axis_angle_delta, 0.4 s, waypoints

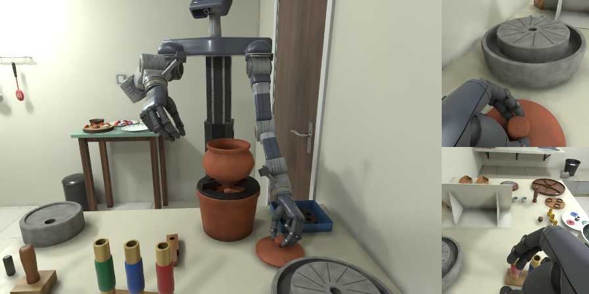R 747 -1 1164, 10 53 -84, 99 -17 1, 30, tips 15 24 124, 24 69 126, 6 69 125, -10 40 66, -21 39 59. L 680 278 827, 42 -35 -84, -64 -76 0, 24, tips 15 -27 124, 24 -67 125, 6 -64 125, -10 -41 57, -22 -41 52. Base. Camera 1388 185 1315, -95 -11 -28, -12 99 -1

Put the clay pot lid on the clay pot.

right position: 0.0 0.0 0.0; gripper: 3.0; thumb: 0.0 0.0 0.0; index: 0.0 0.0 0.0; middle: 0.0 0.1 0.0; ring: 0.0 0.0 -0.1; little: 0.0 0.0 0.0
left position: 0.0 -0.1 4.5; rotation: 0.01 0.04 -1.00 1.0; gripper: 0.9; thumb: 0.1 -0.9 -0.2; index: -0.1 0.5 -0.1; middle: 0.0 0.4 -0.1; ring: 0.0 -0.2 -0.1; little: 0.0 -0.1 -0.1
base: 0.0 0.0 0.0
